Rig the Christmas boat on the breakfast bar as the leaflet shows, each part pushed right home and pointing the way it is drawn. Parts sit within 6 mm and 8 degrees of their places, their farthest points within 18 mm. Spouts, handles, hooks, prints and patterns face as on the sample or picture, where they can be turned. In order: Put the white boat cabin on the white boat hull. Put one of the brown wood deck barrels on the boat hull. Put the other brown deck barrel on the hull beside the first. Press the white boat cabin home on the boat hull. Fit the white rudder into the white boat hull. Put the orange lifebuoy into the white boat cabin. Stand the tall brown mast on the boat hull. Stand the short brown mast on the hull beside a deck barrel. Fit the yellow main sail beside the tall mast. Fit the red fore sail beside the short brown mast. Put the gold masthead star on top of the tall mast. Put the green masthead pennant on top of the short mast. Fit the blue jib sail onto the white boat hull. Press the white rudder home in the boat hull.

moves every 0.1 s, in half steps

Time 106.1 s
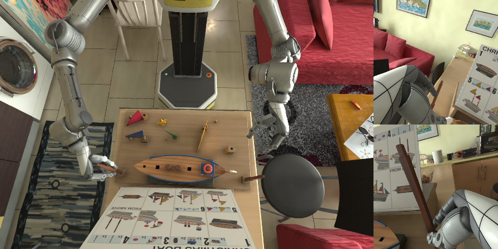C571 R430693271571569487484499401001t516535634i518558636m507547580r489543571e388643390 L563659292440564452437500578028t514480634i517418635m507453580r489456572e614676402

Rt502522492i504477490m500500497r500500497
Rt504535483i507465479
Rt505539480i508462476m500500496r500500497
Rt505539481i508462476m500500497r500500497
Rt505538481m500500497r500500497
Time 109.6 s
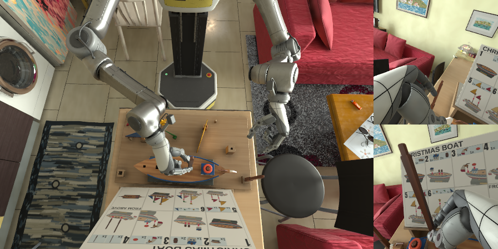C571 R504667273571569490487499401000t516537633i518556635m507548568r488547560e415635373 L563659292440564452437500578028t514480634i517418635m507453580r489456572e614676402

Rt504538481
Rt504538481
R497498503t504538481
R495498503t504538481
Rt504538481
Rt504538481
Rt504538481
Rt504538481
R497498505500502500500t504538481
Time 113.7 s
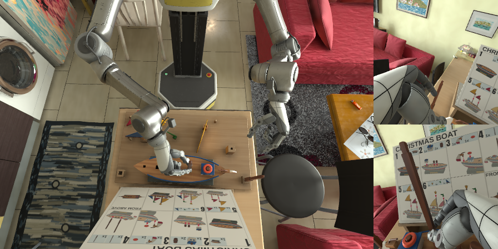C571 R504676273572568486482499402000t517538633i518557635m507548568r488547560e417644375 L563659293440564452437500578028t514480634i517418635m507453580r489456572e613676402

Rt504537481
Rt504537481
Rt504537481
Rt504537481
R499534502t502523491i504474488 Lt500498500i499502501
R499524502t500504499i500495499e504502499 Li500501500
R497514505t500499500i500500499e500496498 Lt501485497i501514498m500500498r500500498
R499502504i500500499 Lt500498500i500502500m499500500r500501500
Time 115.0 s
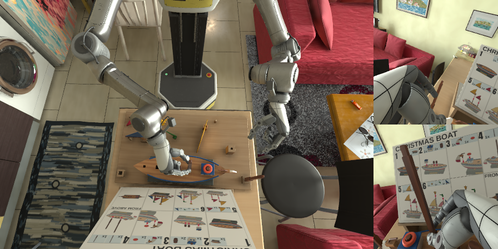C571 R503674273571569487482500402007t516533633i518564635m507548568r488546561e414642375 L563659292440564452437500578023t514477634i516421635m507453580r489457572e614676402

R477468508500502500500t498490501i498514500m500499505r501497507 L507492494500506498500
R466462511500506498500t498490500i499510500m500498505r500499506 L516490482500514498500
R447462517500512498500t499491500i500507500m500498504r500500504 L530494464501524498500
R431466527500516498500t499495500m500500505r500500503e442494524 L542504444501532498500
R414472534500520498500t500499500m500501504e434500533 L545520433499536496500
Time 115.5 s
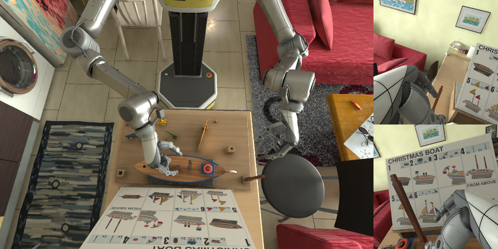C571 R492665277570568481474499403029t513519634i516581635m507546578r489544570e404639379 L569659285435566463451500587023t514477634i516421635m507453580r489457572e618668400

R402480536500522498500t500501500e428506542 L542536428499536496500
R398484537499524496500e429506546 L536550429499536496500
R398488539499524496500 L526560436499534496500
R398488539499524496500 L509568446499534496500
R398490539500522498500 L494568460499530496500
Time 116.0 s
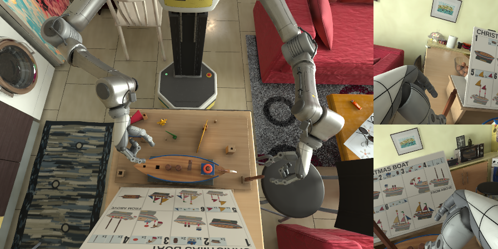C571 R465661285566566464453499412028t513519634i516582635m507547580r489544571e384641392 L576673268428568487483501598023t514477634i516421635m507453580r489457572e613655388

R398492539500522498500e443496553 L484558475499524496500
R400492539500522498500 L481544488499518496500
R410492536499522496500 L485526498499512496500
R425494531501520498500 L492512502500506498500
R449496521501514498500 L497504505
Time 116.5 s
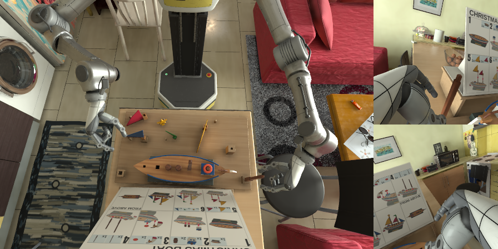C571 R443659293560564452438499422028t513520634i516582635m507547580r489544571e371640406 L573683264428569497498502600023t514477634i516421635m507453580r489457572e602650379

R474498512500508500500
R491500506
hold
hold
hold
hold
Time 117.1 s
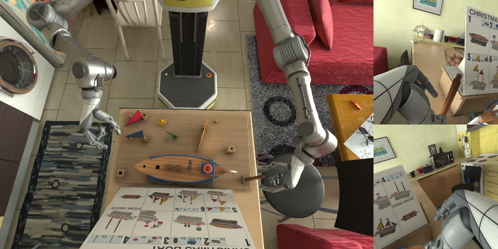C571 R437659295557564449434500425028t513520634i516582635m507547580r489544571e369640408 L573684264428569498498501600023t514477634i516421635m507453580r489457572e602650379

hold
L501498506
R502498501
L501496506
hold
hold
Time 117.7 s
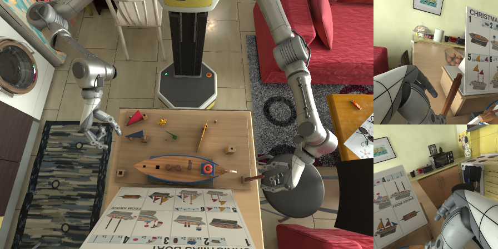C571 R437659295557565449434500425028t513520634i516582635m507547580r489544571e369640408 L573684264428569498498501600023t514477634i516421635m507453580r489457572e602650379

L495504505t500499500i500501500
L489514505500502500500t501495500i500505500
L484524504
L482526502498502500500t501496500i500505500
L480526503t501496500i500505500
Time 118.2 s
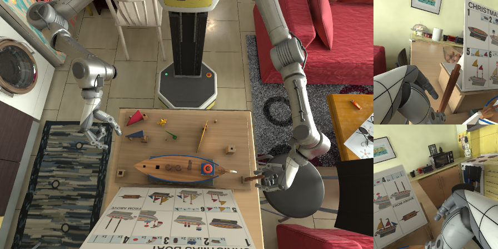C571 R437659295557565449434500425028t513520634i516582635m507547580r489544571e369640408 L570689264428569499500502600015t515472634i516427636m507453580r489457572e599651378

L484524504i500505500
L489516505t501497500i500505500
L491508506t500497500i500505500
L495502505t500497500i500506500
L499500506t501496500i501506500
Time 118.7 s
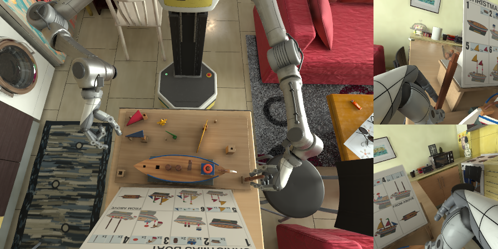C571 R437659295557564449434500425028t513520634i516582635m507547580r489544571e369640408 L568693264428569498500502600006t516467634i517435636m507453580r489457572e597653378

Lt501496500i501506500
Lt501496500i501506500
Lt501496500i501506500
Lt500499500i500504499
Lt501485495i502516493m500500498r500500498
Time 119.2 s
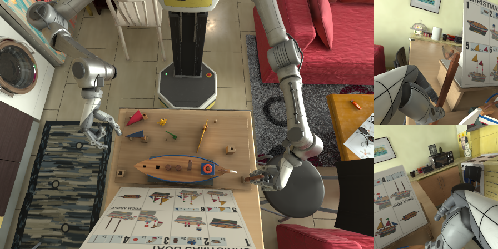C571 R437659295557564449434500425028t513520634i516582635m507547580r489544571e369640408 L568693264428569498500502600001t516465635i518442636m507453580r489457572e597653378

Lt504469487i506529484m500500496r500500497
Lt505459479i508537476r500500497
Lt505460479i508536477m500500497r500500497
Lt505460479i508538476m500500497r500500497
L499490504t505461479m500500497r500500497
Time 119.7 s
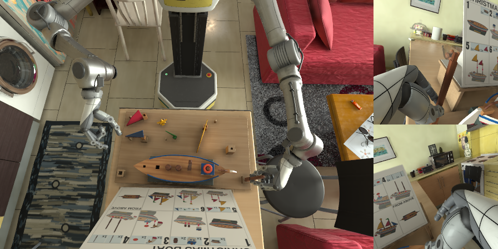C571 R437659295557564449434500425028t513520634i516582635m507547580r489544571e369640408 L568693264428569498500502600000t517461634i518443635m507453575r489457566e597653378

L499482504t505461480m500500497r500500497
L499472506t505461480m500500497r500499497
L499464506t505462480m500500497r500499497
L498460509t505461480m500500497r500499497
L493460514t505461480m500500497r500499498
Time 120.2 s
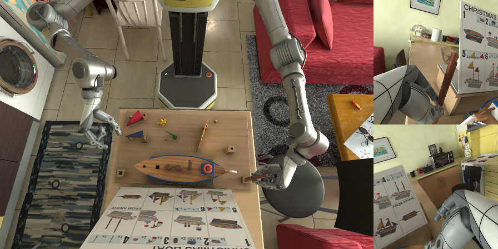C571 R437659295557564449434500425028t513520634i516582635m507547580r489544571e369640408 L567685264428569498500502600000t517461634i518442635m507453570r489455561e600652379

L481462531t505461480m500499498r500499499
L463462550t505461480m500499498r500498499
L449466568t505461480m500499499
L435468580t505461480
L426470584t505461480
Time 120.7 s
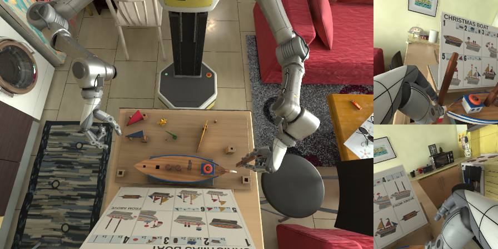C571 R437659295557564449434500425028t513520634i516582635m507547580r489544571e369640408 L555677280428570498499502600000t517461634i518442635m507452568r489453560e611662390

L423472581t505461480
L420472577t505461480e509524520
Re501494496 L416474576502500501500t505461480
L412476571t505461480
L409474566t505461480
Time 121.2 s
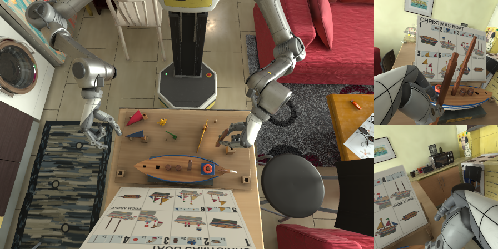C571 R437659295557564450434500425028t513520634i516582635m507547580r489544571e369639408 L533670299428570497498502600000t517461634i518442635m507451568r489453560e614669396

L405476558t505461480
L401474549t505461480
L396476536500500500500t505461480
L395476524t505461480
L394478503t505461480
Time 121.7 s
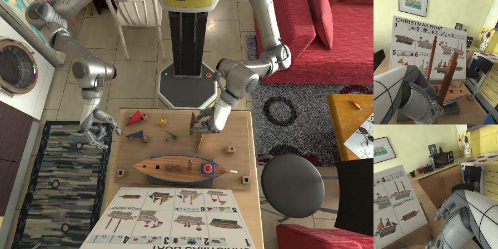C571 R437659295557565449434500425028t513520634i516582635m507547580r489544571e369639408 L506664309428570497498502600000t517461634i518442635m507451568r489453560e600674391

L395480484t505461480
L404486460t505461480
L413490441t505461480
L428494425500498502500t505461480
L440500414t505461480
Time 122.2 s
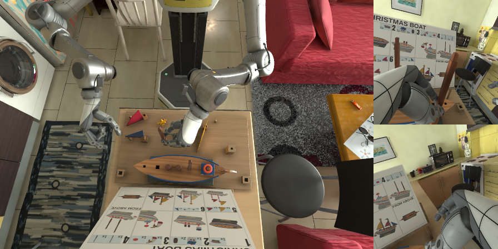C571 R437659295557564449434500425028t513520634i516582635m507547580r489544571e369639408 L482662294428569499498500600000t517461634i518442635m507451568r489453560e577667379

L455506410t505461480
L469510415t505461480e436450473
L484516434t505461480e452460481
L493518454t505461480
L502516475t505461480
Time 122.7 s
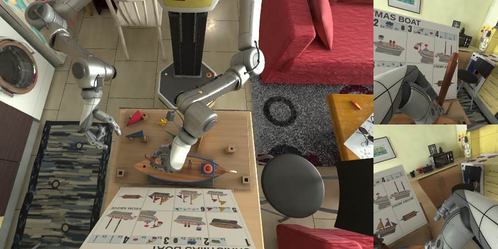C571 R437659295557564449434500425028t513520634i516582635m507547580r489544571e369639408 L474665277428569499498500600000t517461634i518442635m507451568r489453560e562656372

L504510491t505461480
L506506499498498500500t505461480
Lt505461480
Lt505461480
Lt505461480
Lt505461480
Lt505461480
Lt505461480
L504498501t505461480
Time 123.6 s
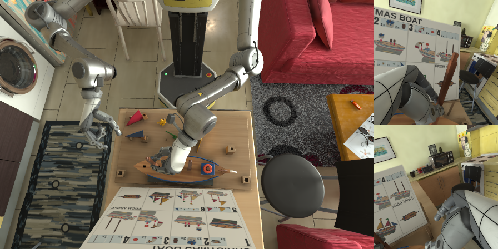C571 R437659295557564449434500425028t513520634i516582635m507547580r489544571e369639408 L474667275428569497497501600000t517461634i518442635m507451568r489453560e561657372

Lt505461480
L505496503t505461480
Lt505461480
Lt505461480
L503498503500498500500t505461480
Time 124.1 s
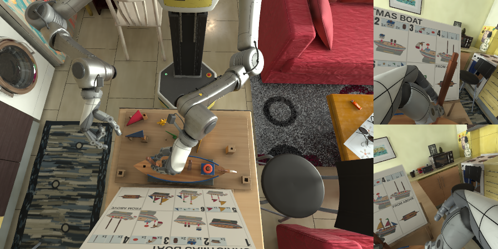C571 R437659295557564449434500425028t513520634i516582635m507547580r489544571e369639408 L475667275428569497497501600000t517461634i518442635m507451568r489453560e561657372

L503500503500496498500t505461480
L503504503500496498500t505461480
L503508505500496500500t505461480
L503510505500496500500t505461480
L503512503t505461480
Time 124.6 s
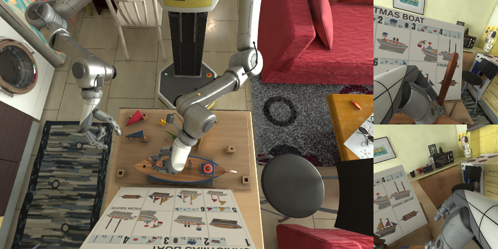C571 R437659295557564449434500425028t513520634i516582635m507547580r489544571e369639408 L475669275429570495494501600000t517461634i518442635m507451568r489453560e561658373

L503510503t505461480
L501508504t505461480
L501508504t505462480i508539476
Lt505462480
Lt505462480
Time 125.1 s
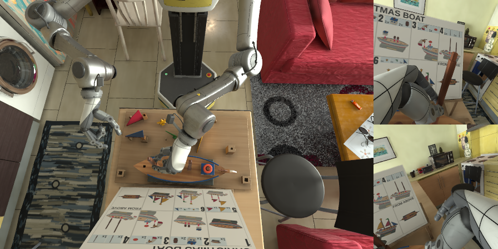C571 R437659295557564449434500425028t513520634i516582635m507547580r489544571e369639408 L475670275429570494494502600000t517461633i518442636m507451568r489453560e561659374

L502508501t505462480
Lt505462480
L502510501t505462480
L502514501t505462480
L502520501t505462480
L502526500t505462480
L502534500t505462480
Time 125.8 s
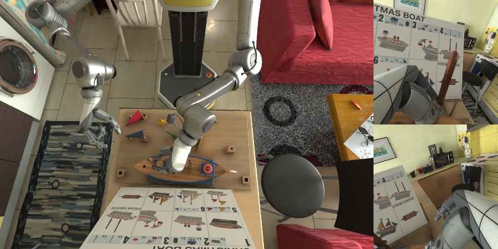C571 R437658295557564449434500425028t513520634i516582635m507547580r489544571e369639408 L475670275428569494494503600000t517461633i518442636m507451568r489453560e560659374

L502542500t505462480
L500548498t505462480
L500548498t505462480
L502546500t505463480i508540475
L502542501t505463481
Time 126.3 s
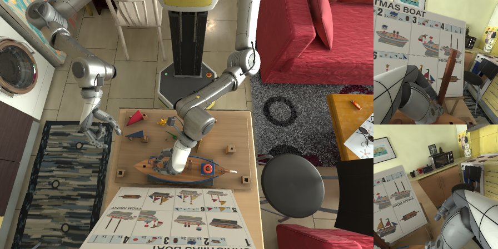C571 R437659295557564449434500425028t513520634i516582635m507547580r489544571e369640408 L475674275428569494494503600000t517460633i518441636m507451568r489453560e559661375

L502538501t504463481
Lt504463481
Lt504463481
Lt504463481
Lt505463481
L502534500t505463481
L502536500t505463481
L502540500t505463481
L502544500t504463481
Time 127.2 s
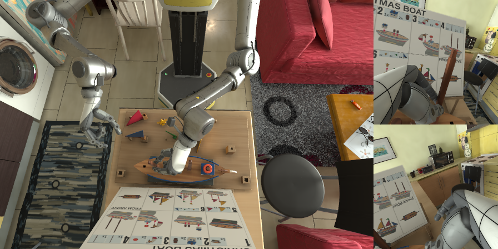C571 R437658295557564449434500425028t513520634i516582635m507547580r489544571e369639408 L475675275428569494494503600000t517460633i518441636m507451568r489453560e559661375

Lt505463481
L504542499t504463481
Lt505463481
Lt505463481
Lt505463481
L504540499t505463481
L503542497t505463481
L503546497t505463481
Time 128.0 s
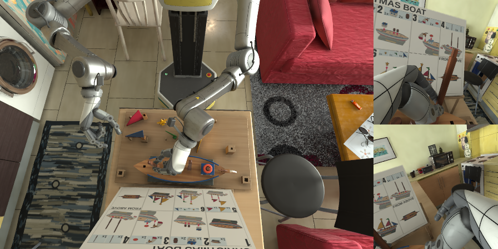C571 R437658296557564449434500425028t513520634i516582635m507547580r489544571e369640408 L475676274428569494494503600000t517460633i518441636m507451568r489453560e559662375

Lt505463481
L503548497t505463481
Lt505463481
Lt505463481
Lt505463481
Lt505463481
Rt501503500i500497500 L504540499t502480492i503522490
Rt500505500i500496500 L502530500t500499500i500501500
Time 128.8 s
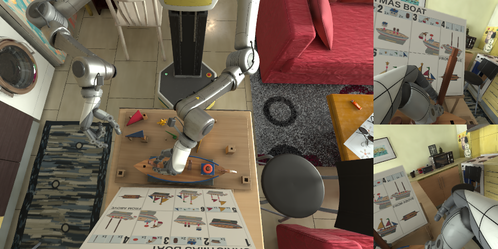C571 R437658295557564449434500425026t514521634i516580635m507547580r489544571e369640407 L475676275428569494494503600000t517460633i520441636m507451568r489453560e559662375

Rt501518497i502483497m500500497r500500498 L502516501t500501500i499500500
Rt500501500i500499500m500501500r500500501 L503502503i499500500
Rm500500501r500500501 L503494505t500501500i500500499
L504494507t500501500i500499499
L504490507t499504500i499495499m500500501r500500501
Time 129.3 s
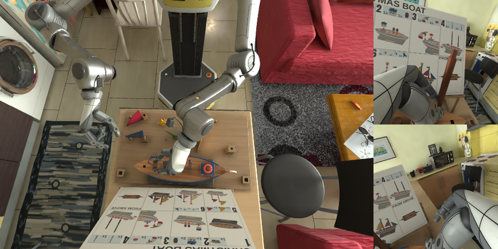C571 R437659294557565450434500425022t514524634i517578635m507547580r489544572e369639408 L475676275429570495494501600002t516463633i518438636m507451568r489453560e560662375

L505480505t499509500i498489499m500500502r500502505
L507466504t498511501i498487499m500501507r500501505e506480490
L509454504t498511501i499488500m500501505r500501506e507474488
L507444504t498510501i499491501m500501507r500501505e503470487
L505436503t499507500i500493500m500500506r500502505e499466486
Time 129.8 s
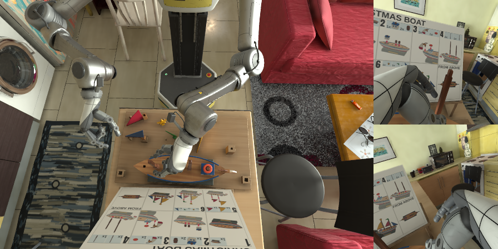C571 R437659295557564449434500425023t514523634i517578635m507547580r489544572e369639408 L476665275429570494494501600026t514479634i516421635m507453576r489456569e562658373

L503432503i500496500e498462484
L501428504t500501500
L501428504m500500501
L503428503t500499500
L503430503
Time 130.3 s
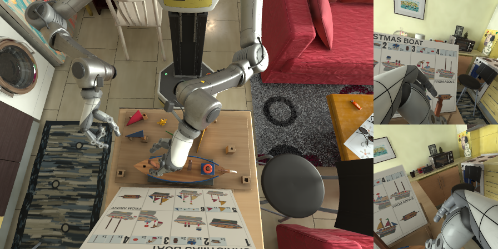C571 R437659295557564449434500425023t514523634i517578635m507547580r489544572e369639408 L476646275429570494494501600029t513480634i516418635m507453580r489457571e562648369

L505430503
L512436514498496500500
L526450531498492500500
L545470549500488502500
L569492563500484502500e566542517
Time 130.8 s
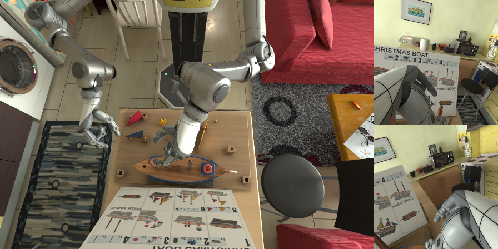C571 R437659295558564450434500425023t514523634i517578635m507547580r489544572e369639408 L483634282429569489486502599029t514480634i516418635m507453580r489457571e567645368

L583512570500482502500
L591522568501482504500
R504494499500496500500 L594526565501484504500
R509488496500492500500 L595530561500484502500
R523482484500484502500 L597532559500482502500
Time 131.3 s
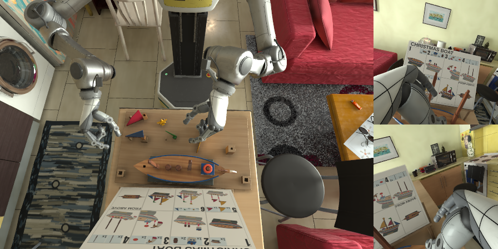C571 R438658294559564451436500423023t514523634i517578635m507547580r489544572e369638408 L504639297430567477471502596028t514480634i516418635m507453580r489457571e587661378

R544482469503472503500 L598532556500482502500e572546550
R561492454503464503500 L602534553502482501500e573540554
R573504445503462503500 L603534549502482501500e568540560
R577516444503462505500 L602536547500482502500e563540565
R575522447503464505500 L602536547500482502500e562538569
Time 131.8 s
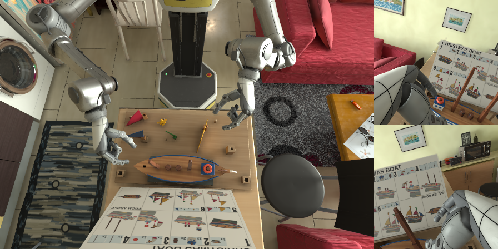C571 R456659281569568476466501406023t514523634i517578635m507547580r489544572e379632395 L533648311434566464453502588028t514480634i516418635m507453580r489457571e605673393

R565526455501466504500 L600534548500482502500e561534572
R554528466501470504500 L602534545500482502500
R538526480500480502500 L599534542500482502500
R523518492500488502500 L592532537500484502500
R510510498500494502500 L573526529500486502500
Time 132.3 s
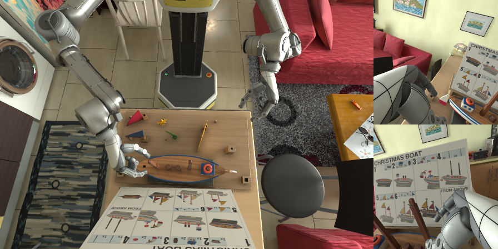C571 R467665275571570491486502401023t514523634i517578635m507547580r489544572e391629384 L559657320439564454440500580028t514480634i516418635m507453580r489457571e620681413

L548516521500490500500
L526508512
R499500502
L500500502
hold
hold
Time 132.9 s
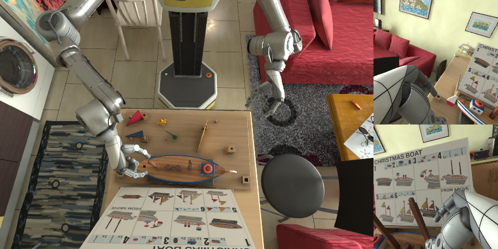C571 R467666274571570492486502401023t514523634i517578635m507547580r489544572e392629384 L564659322440564452437500578028t514480634i516418635m507453580r489457571e623683420

hold
hold
R499498504 L497500503
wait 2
L499498502
hold
R501500504t500502500
